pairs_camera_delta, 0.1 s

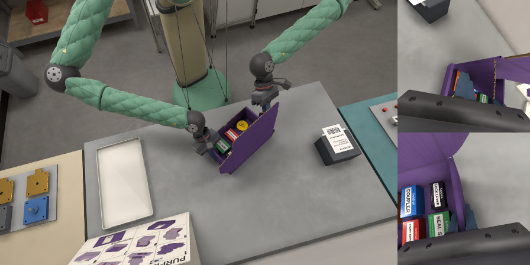R 74 107 961, 44 71 55, -75 63 -22, 9. L 274 -61 887, 24 86 46, -73 47 -49, 0. Base. Camera 1802, -8 -41 -91

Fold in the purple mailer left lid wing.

R: position x=+2 y=+1 z=+5 rotation rx=-0.3 ry=+0.2 rz=-0.4 grip=-4 | L: position x=-8 y=+24 z=-10 rotation rx=+1.6 ry=+6.9 rz=-4.3 grip=+1 | base forward=+0 left=+0 turn_left=+0.0
